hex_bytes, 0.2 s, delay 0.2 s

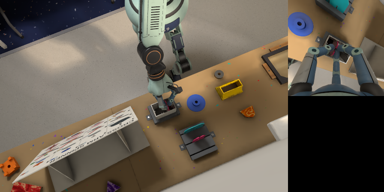R 3 873 305, 18 89 -42, -92 1 -38, 7, tips 0 -13 146, 9 7 145, -8 6 146. Base. Camera 955, -9 93 37, 100 10 0

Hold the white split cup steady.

800800800800800800BC280081880480D7FE8037D380E805800800800
